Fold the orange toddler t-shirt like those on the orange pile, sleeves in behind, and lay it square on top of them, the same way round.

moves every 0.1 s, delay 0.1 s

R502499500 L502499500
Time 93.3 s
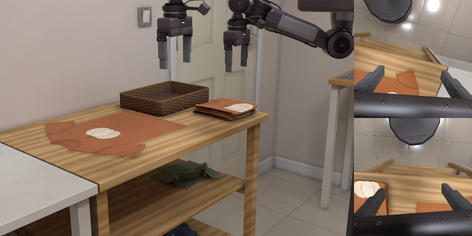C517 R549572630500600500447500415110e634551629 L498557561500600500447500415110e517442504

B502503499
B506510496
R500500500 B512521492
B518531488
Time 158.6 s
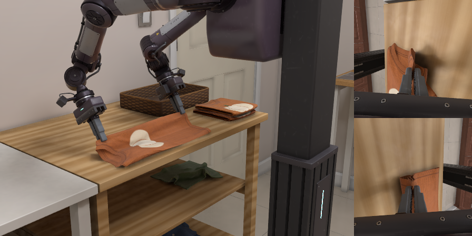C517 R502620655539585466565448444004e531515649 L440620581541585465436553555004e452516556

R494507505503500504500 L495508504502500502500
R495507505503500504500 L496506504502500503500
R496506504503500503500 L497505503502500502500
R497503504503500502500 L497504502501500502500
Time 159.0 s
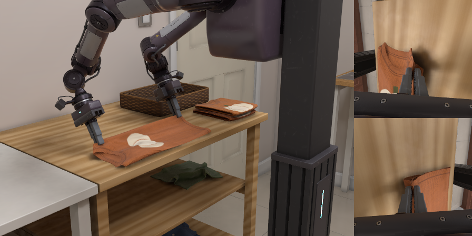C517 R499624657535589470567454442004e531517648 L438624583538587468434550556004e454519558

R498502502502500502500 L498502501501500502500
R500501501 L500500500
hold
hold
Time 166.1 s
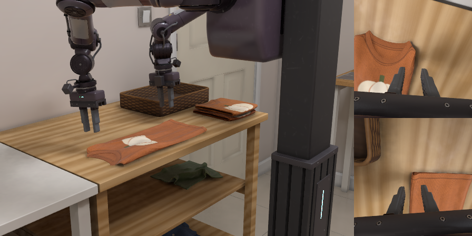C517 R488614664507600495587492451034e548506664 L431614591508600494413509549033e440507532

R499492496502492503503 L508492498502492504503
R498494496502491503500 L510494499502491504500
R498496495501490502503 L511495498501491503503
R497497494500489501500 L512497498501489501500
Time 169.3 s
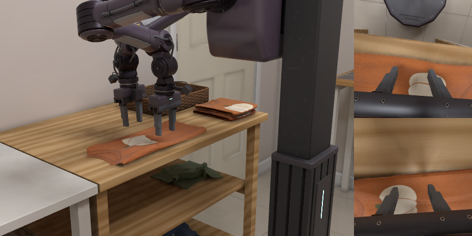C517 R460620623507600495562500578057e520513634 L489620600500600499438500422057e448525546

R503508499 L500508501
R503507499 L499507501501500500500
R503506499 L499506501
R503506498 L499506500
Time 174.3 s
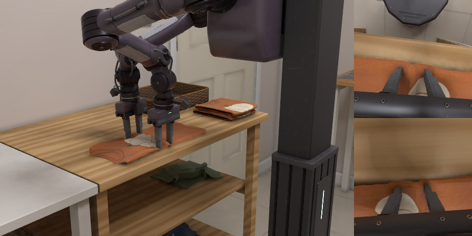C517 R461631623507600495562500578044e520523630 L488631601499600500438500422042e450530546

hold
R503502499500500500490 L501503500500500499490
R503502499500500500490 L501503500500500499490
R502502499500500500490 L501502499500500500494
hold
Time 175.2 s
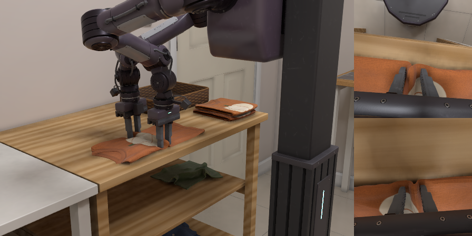C517 R461631623507600495563500578026e521523630 L488631601500600500438500422028e450530546

R503502500500500500490 L501503499500500499490
R503502500500500500490 L501503500500500499490
R502503499500500500490 L502503499500500500490
R502503499
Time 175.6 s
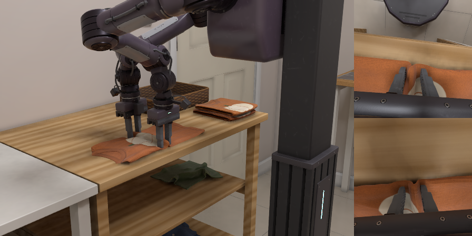C517 R461631623506600495563500578029e521523630 L488631601500600500438500422028e450530546

hold
R503502500499500499494 L501503500500500499495
hold
R502503499500500500500
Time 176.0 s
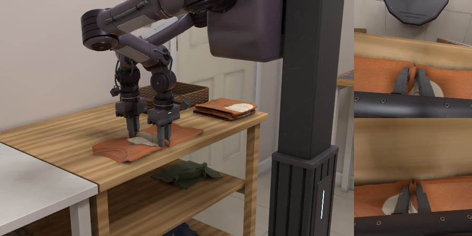C517 R461631623507600494563500578014e520523630 L488631601500600500438500422018e450530546

L501502499
hold
hold
L501503499
R503502500500500500493 L501503500500500500493
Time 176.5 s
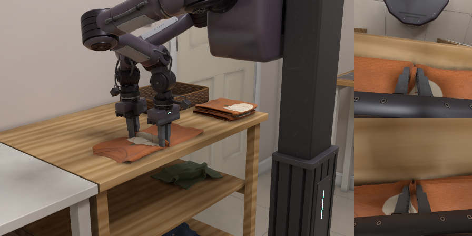C517 R461631623507600495563500578014e520523630 L488631601500600500438500422014e450530546

R503503500500500500493 L501503500499500500493
R502503499500500500493
L501502499
L501503499
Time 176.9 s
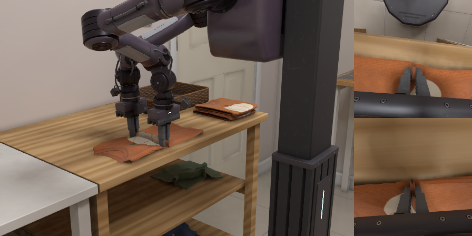C517 R461631623507600495563500578008e520523630 L488631601500600500438500422008e450530546

R502502499
hold
R502503499
L501502499
hold
hold
L501503499
R502502499
hold
R502503499
hold
L501502499
hold
L501503499
hold
R502502499
hold
R502503499
hold
L501502499
hold
L501503499
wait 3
R502502499 L501502499
hold
R502503499 L501503499
hold
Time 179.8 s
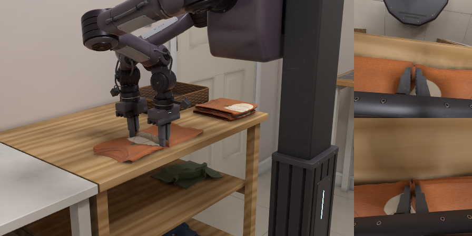C517 R461631623507600495563500578008e520523630 L488631601500600500438500422008e450530546

hold
L501502499
hold
L501503499
hold
R502502499
hold
R502503499 L501502499
hold
hold
L501503499
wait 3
L501502499
hold
hold
R502502499 L501503499
hold
hold
R502500499 L501500499
R502497499 L501497499
R502493499 L501494499
R502490499 L501491499
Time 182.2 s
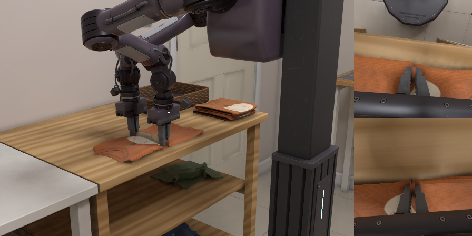C517 R461630623507600495563500578008e521522631 L488630601500600500438500422008e450530546

R502488499 L501489500
R502487499 L501487499
R502486499 L502486499
R502485499 L502486500
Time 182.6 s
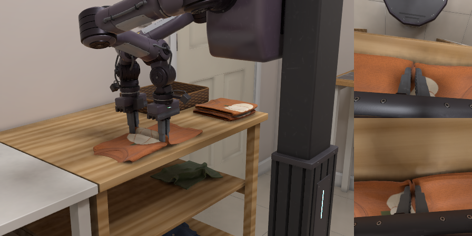C517 R461625623507600495563500578008e521518634 L488625601500600500438500422008e449528545

R502485500 L501485500
R502485500 L501485500
R502485500 L501486500
R502485499 L501486500
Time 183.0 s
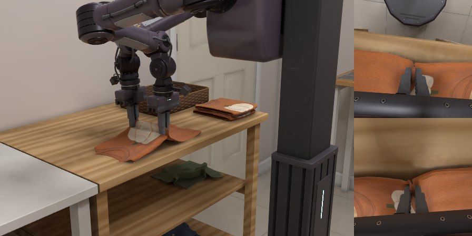C517 R461618623507600495563500578008e522514637 L488618601500600500438500422007e448525545

R502486499 L501486499
R501487500 L502487500e499502497
R502489500 L501489500e501510495
R502490499 L501490499e501510495
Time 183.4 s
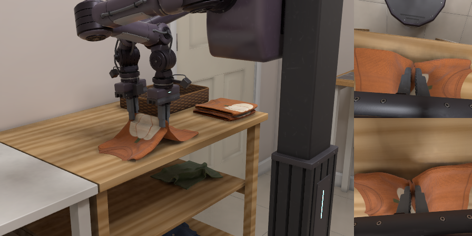C517 R461613623507600495563500578008e523511639 L488613601500600500438500422007e447526543

R501491499 L501492500e501507497
R501493499 L501494500e501504499
R502496500 L501496500
R502498500
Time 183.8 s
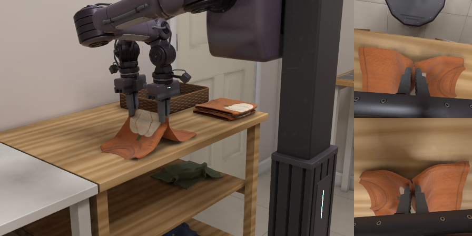C517 R461609622507600495563500578008e523509639 L488610601500600500438500422007e448528543

hold
hold
hold
R502495500e498497497 L502496499e500497499
R502488500e498490497 L502489499e500490499
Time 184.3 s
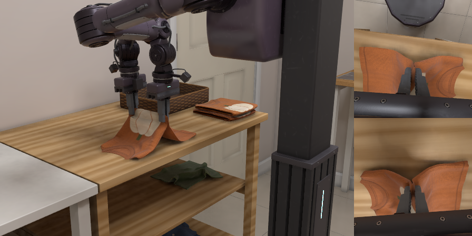C517 R461609623507600495563500578008e523508639 L488609601500600500438500422007e448527543

R502481499e498483497 L501481500e500482500
R502476499e498479497 L501476500e499477500
R502472500e499476498 L501472500e499475500
R502472500e499477498 L501472499e499476500
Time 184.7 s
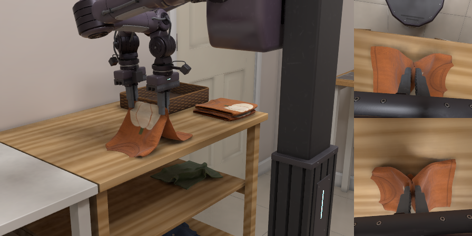C517 R461600622507600495563500578008e523498640 L488600601500600500438500422007e447517543

R502476500e498479497 L501475500e500477500
R502479500e498480497 L501478500e500478500
R501478499e498480497 L502479499e500479500
R502479499e498481497 L502480499e500480500
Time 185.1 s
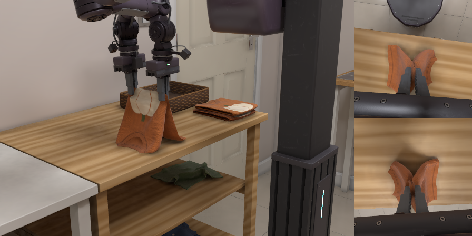C517 R461589623507600495563500578008e523488640 L488589601500600500438500422007e447508543

R502480499e498482496 L501481500e500480500
R502485500e497484495 L501484500e501481500
R502492500 L501491499e500489499
hold
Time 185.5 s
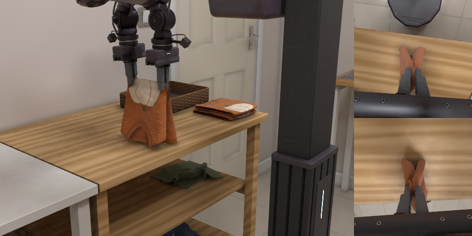C517 R461582623507600495563500578008e523481639 L488582601500600500438500422007e448500542

L501500500
hold
hold
hold
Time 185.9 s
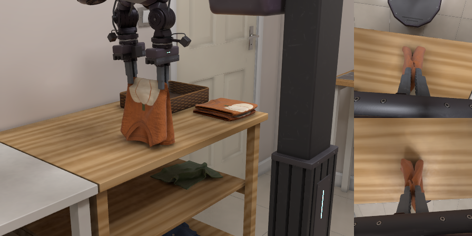C517 R461582623507600495563500578008e523481639 L488582601500600499438500422007e448500543

hold
hold
hold
hold
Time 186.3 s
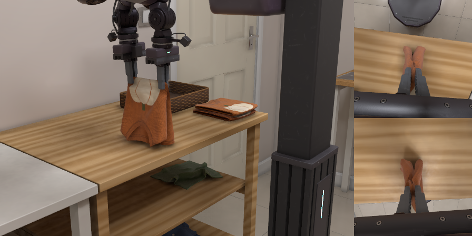C517 R461582622507600495563500578008e523481639 L488582601500600500438500422007e448500543

hold
hold
hold
hold
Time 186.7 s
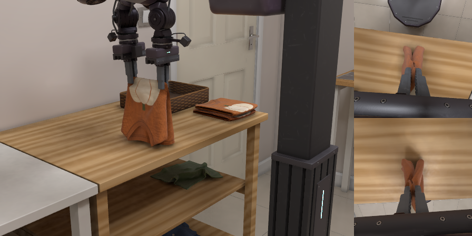C517 R461582623507600495563500578008e523481639 L488582601500600500438500422007e448500543

hold
hold
hold
hold
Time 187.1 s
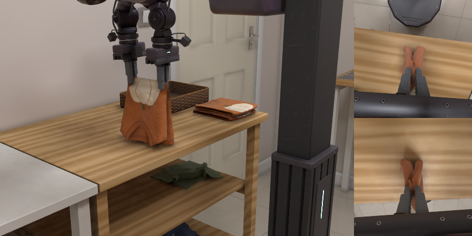C517 R461582622507600495563500578008e523481639 L488582601500600500438500422007e448500543

hold
hold
R502495501500501500500 L501495499501502500500
R502492502500503500500 L501492498501503500500e497491500
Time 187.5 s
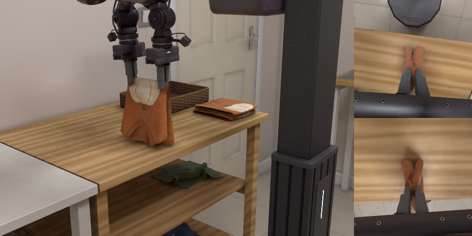C517 R461581623507600495563500578008e523481639 L488581601500600500437500423007e447500542

R502492502500504500500 L500492498500504500500e497488502
R503494503500504500500 L499494498499504500500e497489502
R504495503500505500500 L499495498500505500500e497490501
R504494503500506500500 L498495499500506500500e497489501
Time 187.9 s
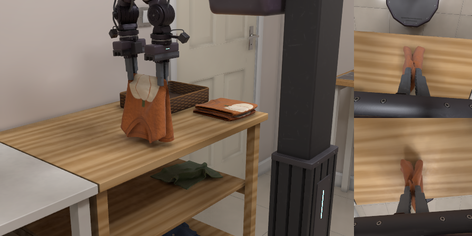C517 R461579624507600494568500573008e524480641 L487579600500600500432500427007e446495542

R504494503500506500500 L498494498500506500500e497488500
R504494504500507500500 L498493498500507500500e497488500
R505494504500508500500 L497494498500508500500e498488501
R505493504500509500500 L497494498500509500500e497488499
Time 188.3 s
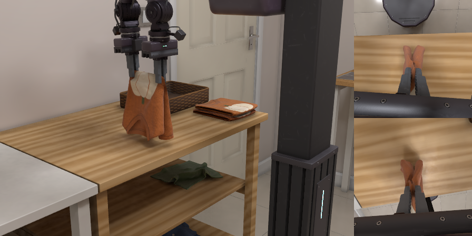C517 R463577626506600493576500565008e526479644 L485577600501600500424500435007e445490542

R505493505500509500500 L496493498500509500500e497483500
R506493505500510500500 L495493498500510500500e497480500
R506492506500512500500 L494493498500512500500e498478501
R507492506500513500500e506496507 L494493498500513500500e500479502
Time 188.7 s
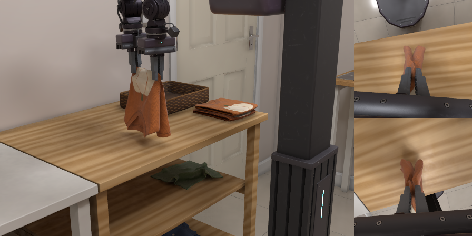C517 R464574628505600493585500552008e529478648 L483574599501600500415501448007e443481542

R508493507500513500500e505492507 L493492499500513500500
R508493507500514500500 L492492500500514500500
R509493506500515500500 L491492500500515500500
R509492506500515500500 L491493501500515501500e499486499
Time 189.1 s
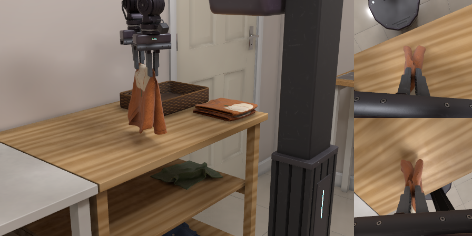C517 R467571632503600492595500533008e533476652 L479571599501600500405501467007e442476540

R509493506500516500500e509496508 L490493502500515501500e500480501
R510493506500516500500e508493507 L490493502500516500500e501483500
R510494506500516500500e508495507 L491494503500516500500
R509495505500516500500 L491495503500516500500
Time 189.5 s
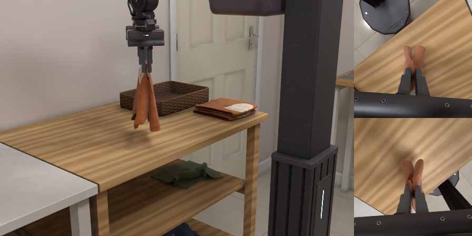C517 R471568635501600491600500509008e538474657 L474568600500600500400500491007e443469540

R509495503500515500500 L490495504500515500500
R509496503500514500500e508497506 L490496504500514500500
R508496503500514500500e506493504 L491497504500514500500
R509496502500514500500e505496504 L492497504500514501500
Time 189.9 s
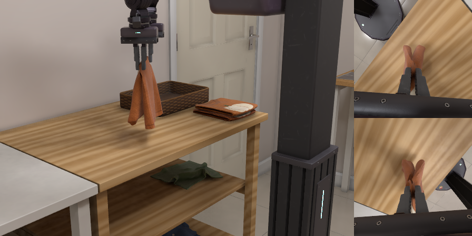C517 R474567637499600491599500486008e543472660 L469567602501600500401501514007e443467540

R508497501500514500500 L492496505500513501500
R508498501500513500500 L493497505500513500500
R508498501500512500500 L493497505500513500500
R507497500500512500500 L493497506500512500500
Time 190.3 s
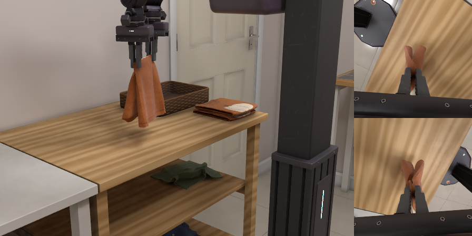C517 R477566637497600492594500467008e546472663 L465566605500600500406500534007e443465541

R506497500500512500500 L494498506500511500500
R506498499500511500500 L494498505501511500500
R506498500500510500500 L495498505501510500500
R506498499500509500500 L495498505500509500500
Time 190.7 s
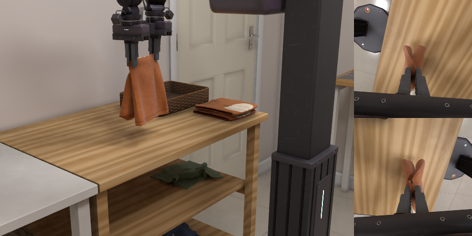C517 R479565638495600492587500451007e550473665 L462565607500600500413500549007e444464543

R505498499500509500500 L496498505500509500500
R505499499500508500500 L497498505500508501500
R504499499500507500500 L497499504500507501500
R504499499500507500500 L497499503500507500500
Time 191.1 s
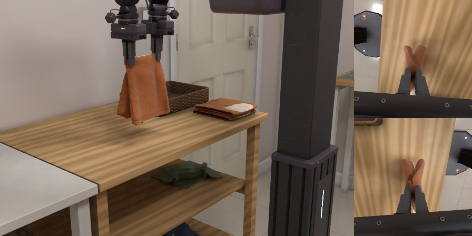C517 R481565638495600493580500440007e552474666 L460565610500600500420500560007e445463545

R503499498500506500500 L498499503500506500500
R503499498500505500500 L499499502500505500500
L499499501
hold
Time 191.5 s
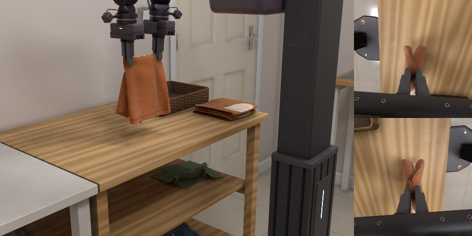C517 R482565638494600493576500435007e553475666 L459565611500600500424500565007e446462546

hold
hold
hold
hold
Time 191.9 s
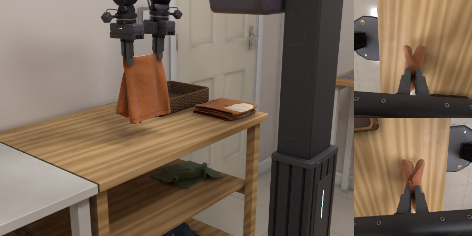C517 R482565638494600493576500435007e553475666 L459565611500600500424500565007e446462546

R500499498
hold
hold
hold
hold
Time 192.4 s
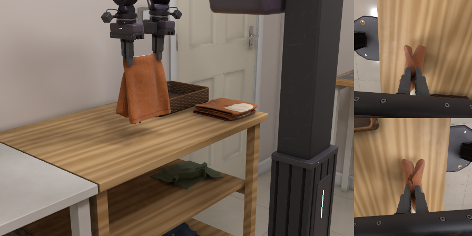C517 R481565637494600493576500435007e552475666 L459565611500600500424500565007e446462546

hold
B500499500
B500495500
B500488500
B500479500
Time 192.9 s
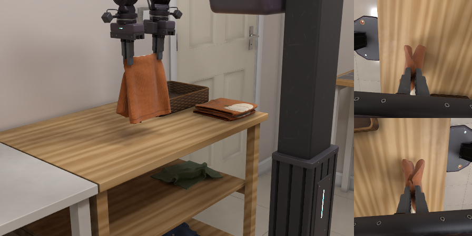C517 R482564638494600493576500435007e554475668 L460565612500600500424500565007e447462548

B500472500
B500465500
B500459499
B500453499
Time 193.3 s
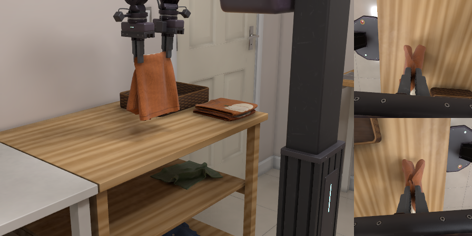C517 R493565650494600493576500435007e564475679 L470565624500600500424500565007e457462559

B500449500
B500445500
B500442500
B500440500
